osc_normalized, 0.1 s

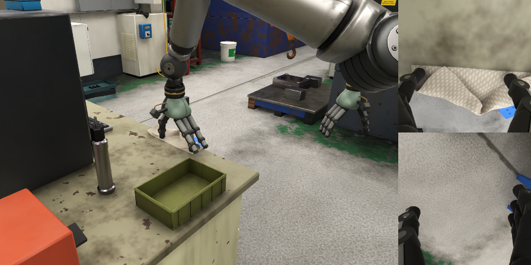R 484 11 707, 0 0 -100, 0 100 0, 126, tips 0 -75 145, 23 74 147, 0 74 147, -23 74 147. L 422 593 717, -1 0 -100, 73 69 -1, 114, tips 0 67 145, 23 -103 129, 0 -64 146, -23 -100 131. Camera -414 580 1145, 90 -6 -43, -7 -100 0

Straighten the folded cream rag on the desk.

[0.000, 0.000, 0.000, 0.000, 0.000, 0.000, -1.00, 0.000, 0.000, 0.000, 0.000, 0.000, 0.000, 0.000, 0.000, 0.000, 0.000, 0.000, 0.000, 0.039, -0.033, 0.000, 0.005, 0.003, 0.012, -0.57, 0.000, 0.000, 0.000, 0.000, 0.000, 0.000, 0.000, 0.000, 0.000, 0.000, 0.000, 0.000]
